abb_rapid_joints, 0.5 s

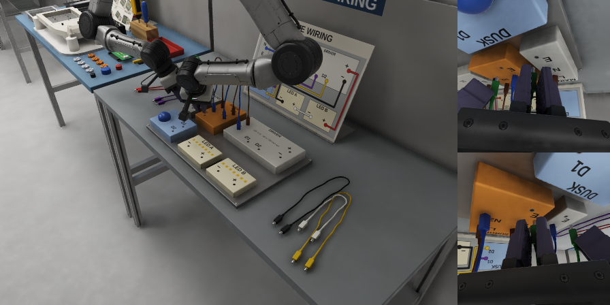R joints 17 48 -122 127 -36 -71 80, 35 -162 99, 34 29 -89, -65 76 0, 11. L joints -22 17 -78 112 -36 -70 41, 32 -60 95, 36 -29 -89, 64 77 0, 11. Torso joints 607. Base. Camera -530 -1034 714, 48 62 -62, 78 -62 -1
T_ROB_R: MoveAbsJ [16.6,48.4,-122.5,127.4,-35.5,-71.2,80.1], vmax, fine, tool0;
T_ROB_R: g_MoveTo 10.8;
T_ROB_L: MoveAbsJ [-21.9,16.5,-78.1,111.9,-35.8,-70.0,40.9], vmax, fine, tool0;
T_ROB_L: g_MoveTo 10.8;
Set_torso [607.0];
Set_base [0.0,0.0,0.0];

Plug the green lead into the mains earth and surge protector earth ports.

T_ROB_R: MoveAbsJ [16.8,47.9,-121.9,125.8,-34.8,-69.9,80.6], vmax, fine, tool0;
T_ROB_R: g_MoveTo 0.0;
T_ROB_L: MoveAbsJ [-20.9,16.4,-77.3,110.2,-34.7,-68.3,41.2], vmax, fine, tool0;
T_ROB_L: g_MoveTo 0.0;
